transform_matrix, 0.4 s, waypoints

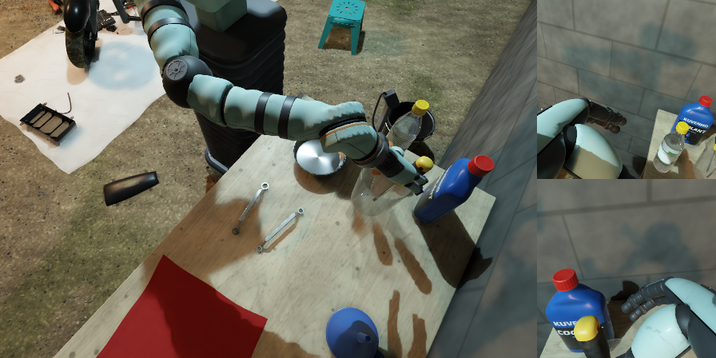R 689 -232 233, 17 71 -68, 92 -36 -15, 58, tips 13 4 105, 18 75 105, 3 75 105. L 421 60 365, 37 -67 -64, -78 -60 18, 81, tips 13 10 103, 18 -89 104, 3 -89 105. Camera 643 -610 720, -29 35 -89, 79 61 -2
right matrix: 0.352 0.921 0.168 0.689 0.604 -0.361 0.710 -0.232 0.715 -0.148 -0.683 0.233; gripper: 0.058; thumb: 0.013 0.004 0.105; index: 0.018 0.075 0.105; middle: 0.003 0.075 0.105
left matrix: 0.506 -0.778 0.373 0.421 -0.433 -0.603 -0.671 0.060 0.747 0.178 -0.641 0.365; gripper: 0.081; thumb: 0.013 0.010 0.103; index: 0.018 -0.089 0.104; middle: 0.003 -0.089 0.105

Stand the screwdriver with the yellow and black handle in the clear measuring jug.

right matrix: 0.352 0.922 0.161 0.627 0.604 -0.355 0.714 -0.263 0.715 -0.154 -0.682 0.282; gripper: 0.081; thumb: 0.013 -0.011 0.103; index: 0.018 0.089 0.105; middle: 0.003 0.089 0.105
left matrix: 0.505 -0.778 0.374 0.421 -0.433 -0.603 -0.670 0.059 0.747 0.176 -0.641 0.365
